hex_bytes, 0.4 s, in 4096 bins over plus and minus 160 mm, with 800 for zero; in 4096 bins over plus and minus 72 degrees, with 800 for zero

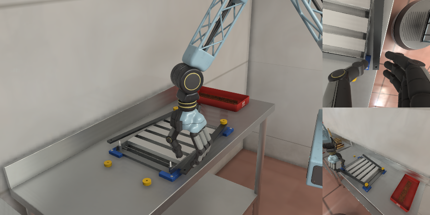R 65 583 924, 0 100 0, 86 0 -51, 44, tips 0 -35 176, 30 32 178, 0 32 178, -30 33 178. Camera 665, -2 40 92, 100 5 0

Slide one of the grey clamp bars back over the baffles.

7FB7FF820800800800B6A800800800800800800800800800800800800
